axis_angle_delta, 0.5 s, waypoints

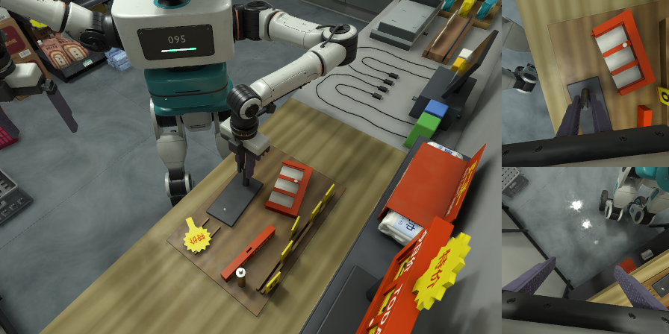R 381 -335 261, 0 0 -100, 0 100 0, 128. L 449 153 87, 0 0 -100, 75 67 0, 21. Base. Camera 969 95 796, -60 8 -80, 14 99 0

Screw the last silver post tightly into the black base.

right position: 0.0 -0.1 -0.1; rotation: -0.79 -0.62 0.04 0.1
left position: 0.0 -0.1 -0.1; rotation: -0.09 -0.01 -1.00 0.9; gripper: 3.3
base: 0.0 0.0 0.0
